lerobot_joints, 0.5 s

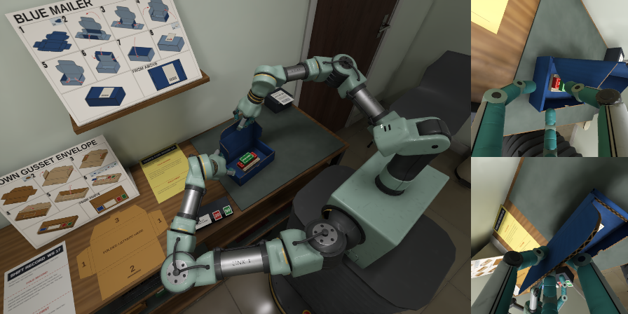R joints 114 11 -95 82 -101 84 41, 566 67 221, 29 30 -91, -94 -6 -33, 0, tips 0 -9 146, 4 5 145, -5 4 145. L joints 80 63 -65 116 -107 80 -10, 498 215 137, 35 -53 -77, 65 -46 60, 51, tips 0 34 146, 30 -15 147, -29 -15 147. Torso joints 287. Base. Camera 9 487 862, 52 -36 -77, -63 -77 -6
{"right_j1.pos": 114.4, "right_j2.pos": 11.1, "right_j3.pos": -95.3, "right_j4.pos": 81.8, "right_j5.pos": -101.2, "right_j6.pos": 83.7, "right_j7.pos": 41.2, "right_grip.pos": 0, "right_thumb_x.pos": 0.0, "right_thumb_y.pos": -8.7, "right_thumb_z.pos": 146.0, "right_index_x.pos": 4.2, "right_index_y.pos": 4.6, "right_index_z.pos": 145.1, "right_middle_x.pos": -5.4, "right_middle_y.pos": 4.2, "right_middle_z.pos": 144.5, "left_j1.pos": 79.9, "left_j2.pos": 63.2, "left_j3.pos": -64.7, "left_j4.pos": 116.5, "left_j5.pos": -106.9, "left_j6.pos": 79.7, "left_j7.pos": -9.8, "left_grip.pos": 36, "left_thumb_x.pos": 0.0, "left_thumb_y.pos": 34.3, "left_thumb_z.pos": 146.1, "left_index_x.pos": 29.5, "left_index_y.pos": -14.9, "left_index_z.pos": 146.6, "left_middle_x.pos": -29.4, "left_middle_y.pos": -15.0, "left_middle_z.pos": 146.9, "t1.pos": 287.3, "forward.pos": 0.0, "left.pos": 0.0, "turn_left.pos": 0.0}

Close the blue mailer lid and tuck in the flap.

{"right_j1.pos": 116.6, "right_j2.pos": 17.4, "right_j3.pos": -100.2, "right_j4.pos": 119.1, "right_j5.pos": -136.8, "right_j6.pos": 76.0, "right_j7.pos": 81.9, "right_grip.pos": 29, "right_thumb_x.pos": 0.0, "right_thumb_y.pos": 21.4, "right_thumb_z.pos": 123.9, "right_index_x.pos": -27.7, "right_index_y.pos": -16.2, "right_index_z.pos": 111.2, "right_middle_x.pos": 27.6, "right_middle_y.pos": -15.7, "right_middle_z.pos": 111.0, "left_j1.pos": 93.7, "left_j2.pos": 41.3, "left_j3.pos": -80.9, "left_j4.pos": 73.9, "left_j5.pos": -113.4, "left_j6.pos": 108.6, "left_j7.pos": -8.7, "left_grip.pos": 54, "left_thumb_x.pos": 0.0, "left_thumb_y.pos": 46.5, "left_thumb_z.pos": 146.2, "left_index_x.pos": 40.9, "left_index_y.pos": -23.2, "left_index_z.pos": 146.9, "left_middle_x.pos": -40.6, "left_middle_y.pos": -22.9, "left_middle_z.pos": 147.1, "t1.pos": 287.1, "forward.pos": -0.1, "left.pos": -0.1, "turn_left.pos": 0.0}
